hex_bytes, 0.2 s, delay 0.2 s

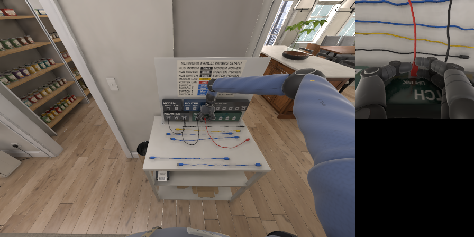R 240 731 772, -3 100 6, -100 -3 0, 7, tips 0 -17 158, 15 9 159, -15 15 160. Base. Head 0 42. Camera 811, 0 67 74, 100 0 0

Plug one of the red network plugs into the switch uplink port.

8077FE7FC800800800E078007D780D80084280B80082280D800800800800800
